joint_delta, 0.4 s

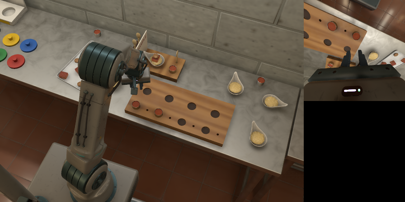R joints 16 20 17 124 -6 28 -21, 492 1 148, 15 5 -99, -42 91 -1, 24. Torso joints 554. Base. Camera -218 -333 1279, 50 19 -85, 33 -94 -1

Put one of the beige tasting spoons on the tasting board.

R421615554297403674362500 B500500500
